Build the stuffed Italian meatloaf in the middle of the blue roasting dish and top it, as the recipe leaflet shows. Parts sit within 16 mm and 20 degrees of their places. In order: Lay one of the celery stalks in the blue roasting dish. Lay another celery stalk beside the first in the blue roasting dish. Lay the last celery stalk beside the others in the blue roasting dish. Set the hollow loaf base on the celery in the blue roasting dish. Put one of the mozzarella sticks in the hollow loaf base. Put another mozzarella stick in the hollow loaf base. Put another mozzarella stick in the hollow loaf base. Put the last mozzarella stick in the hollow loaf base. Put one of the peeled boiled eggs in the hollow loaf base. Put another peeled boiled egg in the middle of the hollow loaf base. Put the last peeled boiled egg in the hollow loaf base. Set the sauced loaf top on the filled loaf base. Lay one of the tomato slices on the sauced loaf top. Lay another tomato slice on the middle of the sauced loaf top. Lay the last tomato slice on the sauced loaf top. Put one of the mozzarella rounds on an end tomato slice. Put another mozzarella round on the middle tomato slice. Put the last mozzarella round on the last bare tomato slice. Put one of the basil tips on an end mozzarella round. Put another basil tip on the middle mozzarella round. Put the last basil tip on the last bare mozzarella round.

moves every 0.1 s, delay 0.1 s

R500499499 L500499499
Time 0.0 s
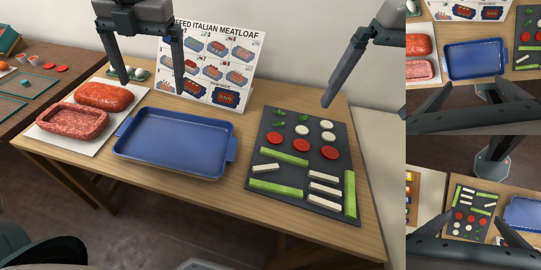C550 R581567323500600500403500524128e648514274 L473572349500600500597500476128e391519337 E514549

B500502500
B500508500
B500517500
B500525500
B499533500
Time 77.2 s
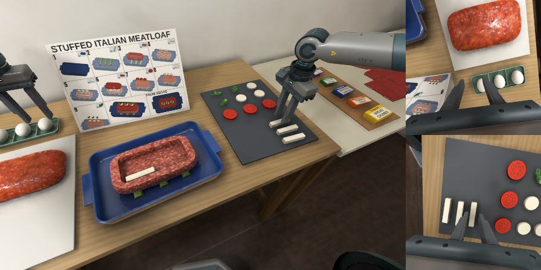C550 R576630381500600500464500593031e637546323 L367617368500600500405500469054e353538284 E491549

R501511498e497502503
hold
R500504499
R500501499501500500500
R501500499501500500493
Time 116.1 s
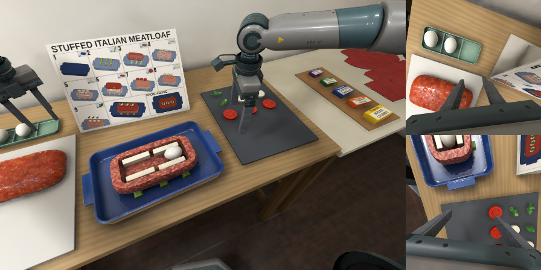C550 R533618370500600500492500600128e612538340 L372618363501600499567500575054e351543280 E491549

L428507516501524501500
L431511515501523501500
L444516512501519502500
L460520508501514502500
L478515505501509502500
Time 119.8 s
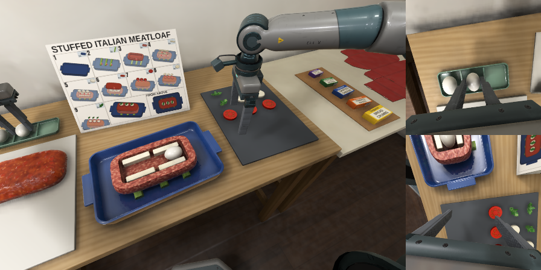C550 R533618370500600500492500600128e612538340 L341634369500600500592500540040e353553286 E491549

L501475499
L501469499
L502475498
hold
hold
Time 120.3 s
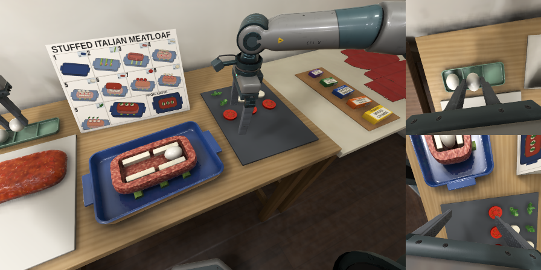C550 R533618370500600500492500600128e612538340 L340627369500600501592500540040e352550285 E491549

L501498499
hold
L502497499
L510489497500503500500
L521481494500507500500
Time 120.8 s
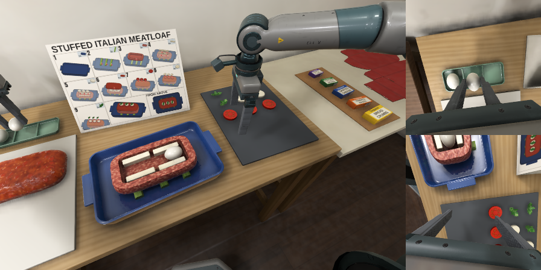C550 R533618370500600500492500600128e612538340 L341626369500600500592500540040e353550285 E491549

L538477488500514500500
L554478483500519500500
L565483479500523500500e494489488
L571487479500525500500
L573491478500526500500
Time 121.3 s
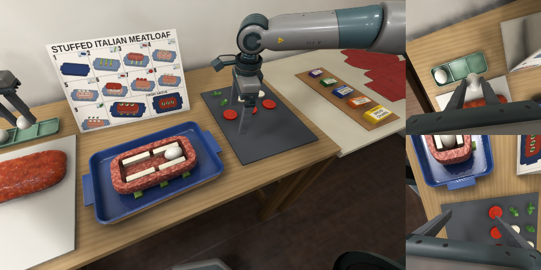C550 R533618370500600500492500600128e612538340 L358619365500600501598500519040e350546280 E491549

L573493478499526499500
L573494477499527499500
L574494478499527499500e506495510
L574494478499527499500e508493513
L574493478500526499500e512492519
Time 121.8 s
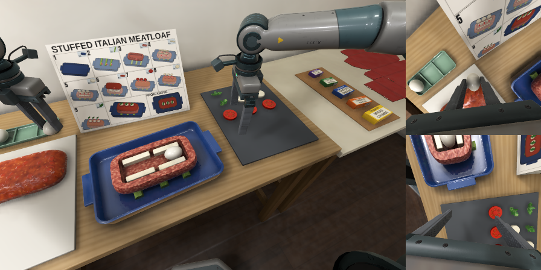C550 R533618370500600500492500600128e612538340 L386617356500600501599501483040e350544279 E491549

L574493477500526499500e514494522
L574493477500526499500e516492524
L573494477499526499500
L573494478499526500500
L573494478499526500500
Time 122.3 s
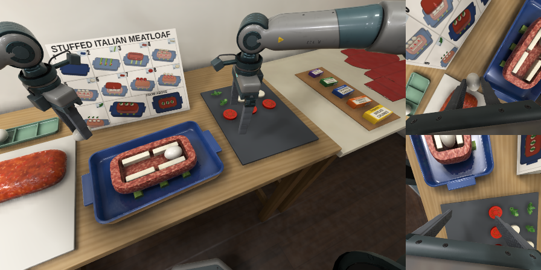C550 R533618370500600500492500600128e612538340 L415614348500600501586500450040e354540286 E491549

L573494478500526500500
L573494477500526499500e533492538
L572495477500526499500e538492540
L572496477499526499500e542492541
L571500478499525499500e546497542
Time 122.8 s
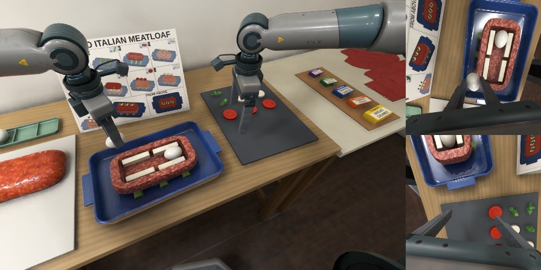C550 R533618370500600500492500600128e612538340 L443613340499600501563501423040e366537300 E491549

L565508480499521499500e545502539
L555517483500516499500
L537525487
L520528492500505499500
L507524496
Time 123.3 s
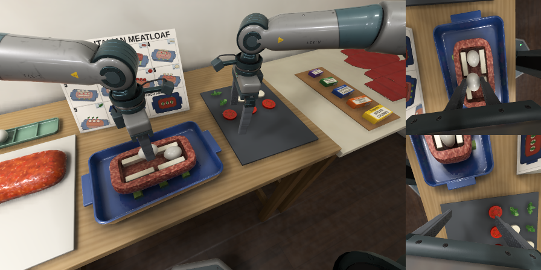C550 R533618370500600500492500600128e611538340 L465618333500600500543500410040e382537315 E491549

L501518498
L500510499
hold
hold
hold
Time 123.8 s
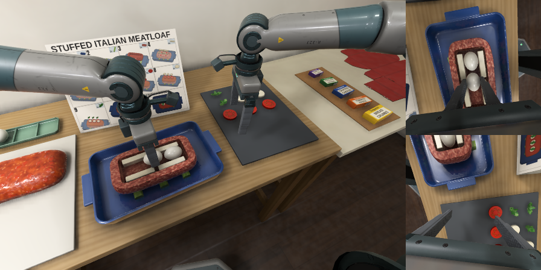C550 R533618370500600500492500600128e611538340 L466624333500600500542500409040e384542317 E491549

hold
hold
hold
L499499499
L498500498
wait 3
L500499499
hold
L500499499500500500510
hold
hold
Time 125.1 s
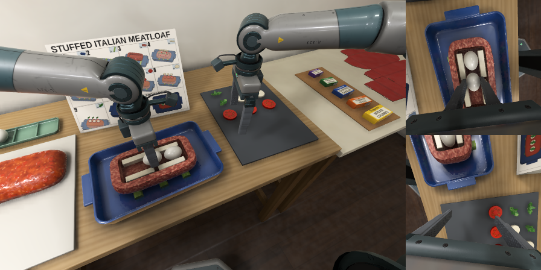C550 R533618370500600500492500600128e612538340 L466624333500600500542500409040e384542317 E491549

hold
hold
hold
L500497499
L500485499
L497473500501499500500
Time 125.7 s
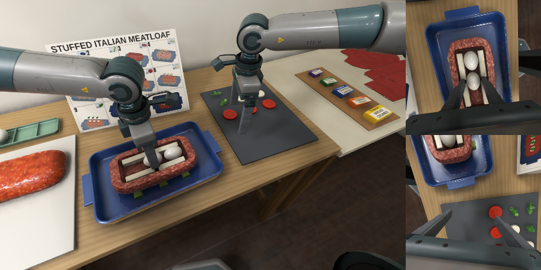C550 R533618370500600500492500600128e612538340 L466624333500600500542499409050e384542317 E491549

L484466502501497500500e488479487
L468467505500493500504e474481477
L449476509500488500500e462488467
L436487512500482500500e454499460
L428496514500478500500e452506456
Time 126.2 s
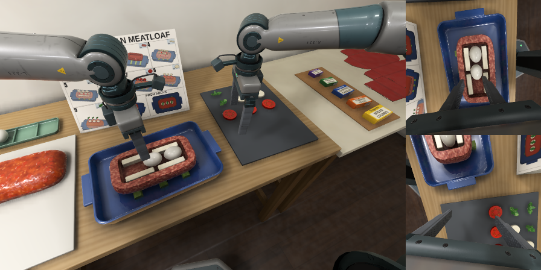C550 R533618370500600500492500600128e611538340 L458614335500600500547500412054e377536311 E491549

L425501514500477500500e455509455
L425502514500476501500e459510456
L425503514500476501500e465509458
L425503514500476501500e469510460
L425504514500476501500e473508462
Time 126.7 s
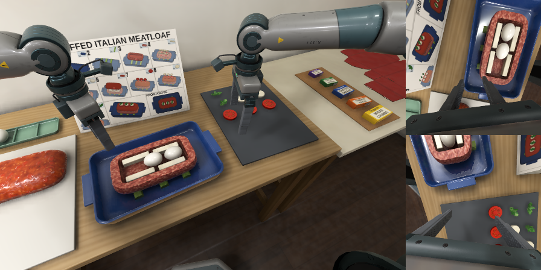C550 R533618370500600500492500600128e612538340 L430613341501600500572500430054e359538293 E491549

L425503515500476501500
L425504515500476501500
L425504515500476501500
L425504514500476501500
L425504514500476501500e489505479
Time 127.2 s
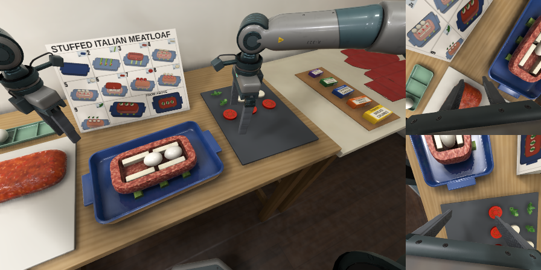C550 R533618370500600500492500600128e612538340 L400615347501600500591499458054e349542278 E491549

L425503514501476501500
L426503515501476501500
L426503515501476501500
L426504515500476501500
L426503515500476501500
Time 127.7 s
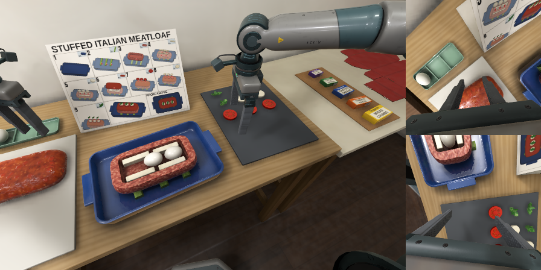C550 R533618370500600500492500600128e612538341 L370617353501600500599499490054e346544271 E491549

L426503515500476501500e505502510
L426505515501477501500
L427508515501477502500
L430511514501477502500
L443516511500480502500
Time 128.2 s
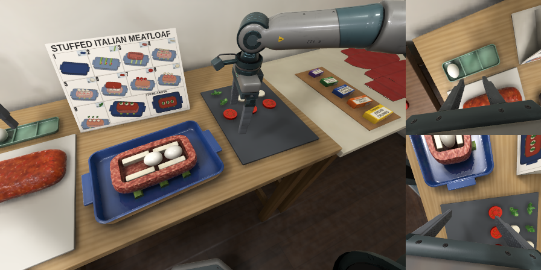C550 R533617370500600500492500600128e612537340 L340619359502600500598498522054e347546274 E491549

L460519509501485501500
L478515505
L491508503501496501500
L498502501
hold
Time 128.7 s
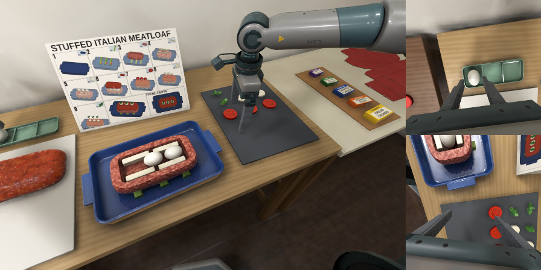C550 R533617370500600500492500600128e612537340 L324625362501600500591499541054e351550281 E491549

L502499500500500501500
hold
L502505500
L503516500500501501500
L504523500
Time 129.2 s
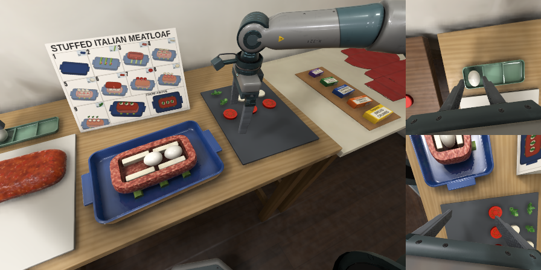C550 R533617370500600500492500600128e612537340 L324626362500600500591500541054e351550281 E491549

L504523500500501501500
L502515500
hold
hold
L502499498
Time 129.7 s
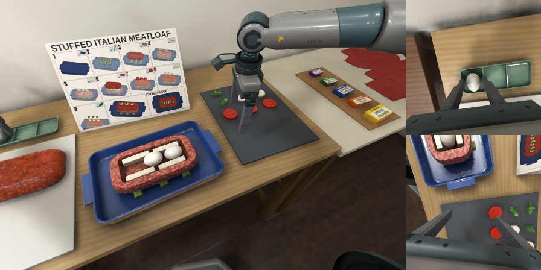C550 R533617370500600500492500600128e612537340 L324633363500600500592500540054e351553282 E491549

L502499498500500500493
hold
L501499499
hold
L501498499500500500495
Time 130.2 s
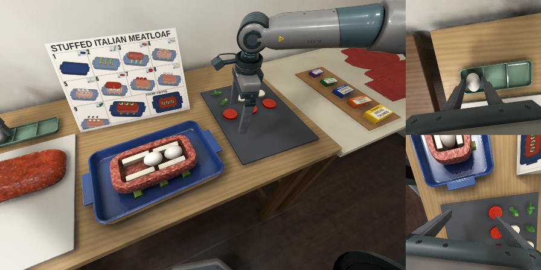C550 R533617370500600500492500600128e612537340 L324634363500600500592500540047e351553282 E491549

hold
L501498499500500500496
hold
L502490499
L502475499
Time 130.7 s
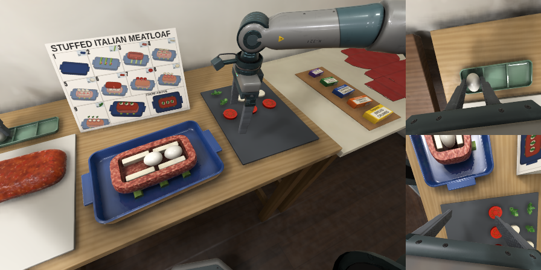C550 R533617370500600500492500600128e612537340 L324634363500600500592500540040e351554282 E491549

L502469499
L501474499
hold
hold
hold
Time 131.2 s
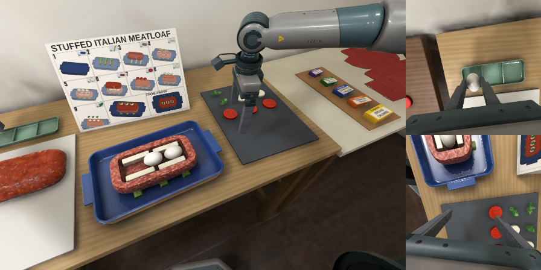C550 R533617370500600500492500600128e612537340 L324626363500600500592500540040e351550281 E491549

hold
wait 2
L502498499
L503498499
hold
hold
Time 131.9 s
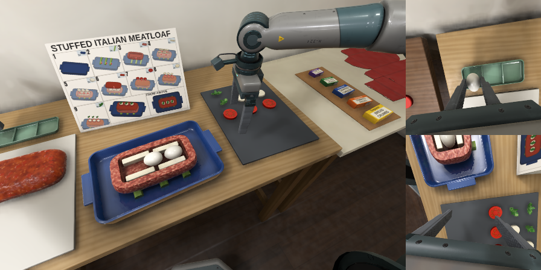C550 R533617370500600500492500600128e612537340 L325626363500600500592500540040e351550282 E491549

hold
L511489496500497500500
L522480493500493500500e496486490
L541476488500486500500e491485479
L556478483500480500500e489486475
L567484479500476500500e490489478
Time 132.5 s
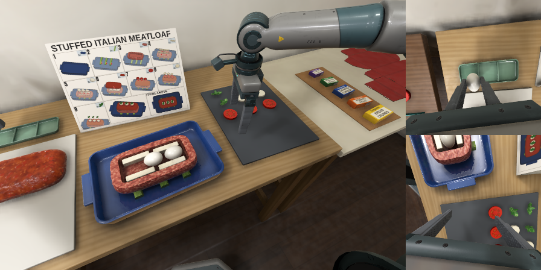C550 R533617370500600500492500600128e612537340 L330622361500600500589501546040e349547278 E491549

L572489478500474500500
L574492478500474499500
L575493478500474499500
L575493478500473499500
L576493478500473499500
